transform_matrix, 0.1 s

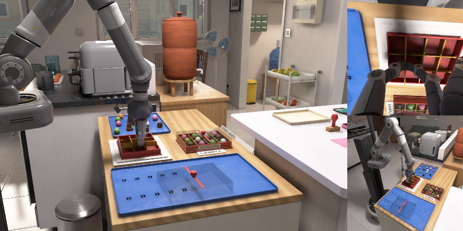R 480 -78 63, -5 1 -100, 26 97 0, 0, tips 0 -12 176, 30 125 157, 0 10 176, -30 125 157. Base. Camera -8 -1214 535, 47 83 -29, 87 -50 -1
matrix: -0.966 0.256 -0.046 0.480 0.256 0.967 0.010 -0.078 0.047 -0.002 -0.999 0.063; gripper: 0.000; thumb: 0.000 -0.012 0.176; index: 0.030 0.125 0.157; middle: 0.000 0.010 0.176; ring: -0.030 0.125 0.157
base: 0.000 0.000 0.000

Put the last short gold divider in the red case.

matrix: -0.966 0.256 -0.033 0.481 0.256 0.967 0.004 -0.077 0.033 -0.004 -0.999 0.060; thumb: 0.000 -0.007 0.174; middle: 0.000 -0.001 0.171
